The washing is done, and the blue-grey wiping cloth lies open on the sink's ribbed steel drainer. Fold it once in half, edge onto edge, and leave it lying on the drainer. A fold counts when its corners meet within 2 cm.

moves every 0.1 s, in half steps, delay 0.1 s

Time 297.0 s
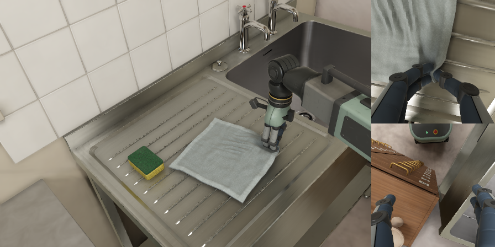C542 R683631434500600500405500530126t500425646i512574647m488574647e684579410 L543684428496600494561507579000t500508647i512492647m488491647e558622410

Lt500487494i500509496m500509496
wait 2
L499482494502500499500
L493462488
L481436472505500497500
L469422455507500496500
L456420436508500493500
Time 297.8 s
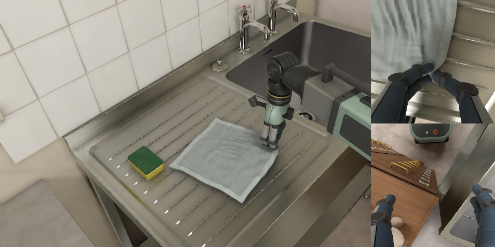C542 R683631434500600500405500530126t500425646i512574647m488574647e684579410 L542680427496600495561506579000t500507646i512493647m488491647e557619408

L446428423509500492500
L443442417509500492500
L446456423509500492500
L462472443
hold
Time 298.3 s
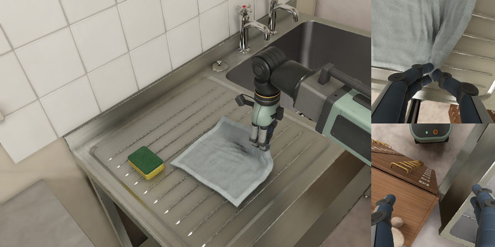C542 R683631434500600500405500530126t500425646i512574647m488574647e684579410 L533667414501600501561498579000t500507646i512493647m488491647e548609394

L492492486502500499500
Li500508497
hold
hold
hold
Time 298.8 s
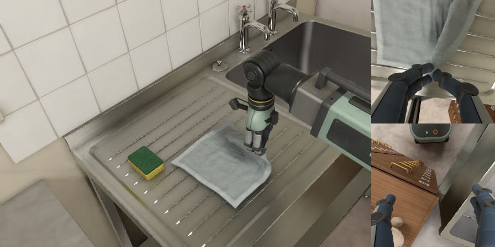C542 R683631434500600500405500530126t500425646i512574647m488574647e684579410 L530666410502600503561496579000t500507646i512493647m488492647e546608390

hold
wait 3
L486498476503506498500
L472498452504512495500
L456500424508514493500
L447504413509514492500
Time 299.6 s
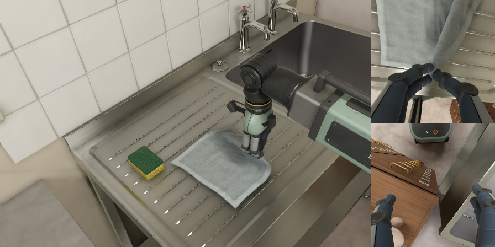C542 R683631434500600500405500530126t500425646i512574647m488574647e684579410 L528666406504600504564494577000t500507646i512493647m488492647e544608387

L442518409509512492500
L443534410508508493500
L449552421506506494500
L455566431
L468568449
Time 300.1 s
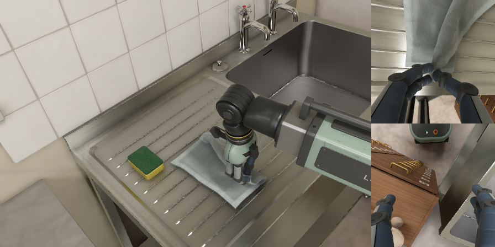C542 R683631434500600500405500530126t500425646i512574647m488574647e684579410 L517671390509599509568487572000t500507646i512493647m488492647e534612372

L478560466
L490542483
hold
hold
hold
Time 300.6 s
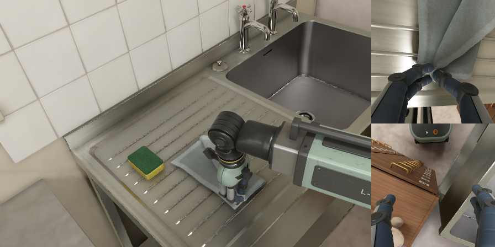C542 R683631434500600500405500530126t500425646i512574647m488574647e684579410 L514681385510599510568486572000t500507646i512493647m488492647e530620367

hold
L502498499
Lt500488495
Lt500494496i500503498m500504498
L500496500t500506498i500493499m500494499
L499492498t500514499i500487500m500488500
L499490498t500515500i500486501m500487501
L497486495m500491501
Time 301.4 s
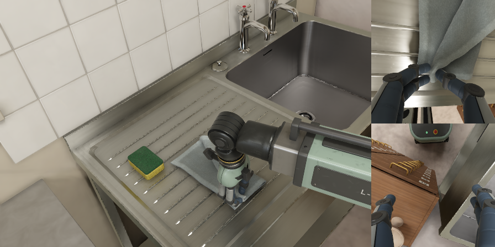C542 R683631434500600500405500530126t500425646i512574647m488574647e684579410 L513680385510599510568486572014t500516645i512485646m488485646e530620367

L497482495t500504500i500496500m500496500
L496474493m500499500
L496466498501502502500
L497454511501508502500
L499448531500514504500
